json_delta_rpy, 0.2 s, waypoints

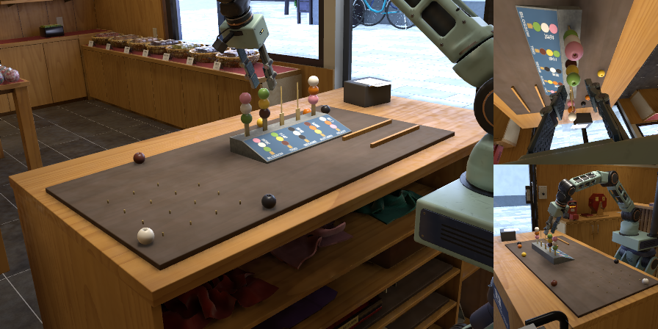R 675 -1 187, 15 -46 -88, 95 30 0, 41. Base. Camera -357 881 468, 73 -58 -35, -63 -77 -5

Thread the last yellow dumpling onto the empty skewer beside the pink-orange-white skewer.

{"arm": {"position": {"x": 12.0, "y": -11.0, "z": 14.0}, "rotation": {"roll": 0.0, "pitch": 0.0, "yaw": 4.0}}, "base": {"forward": 0.0, "left": 0.2, "turn_left": 0.0}}
